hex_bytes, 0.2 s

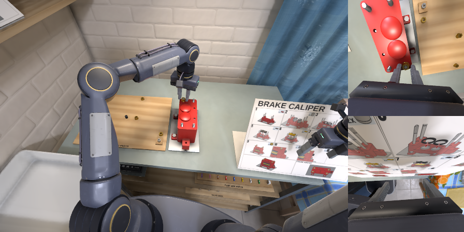R 493 495 240, -1 100 0, 100 1 -8, 92. L 44 496 522, 0 100 1, -93 -1 37, 25. Base. Head 12 50. Camera 1461, 0 77 64, 100 0 0

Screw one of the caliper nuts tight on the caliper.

8008008008008008002A38118168007F580D27CC5F800800800800800
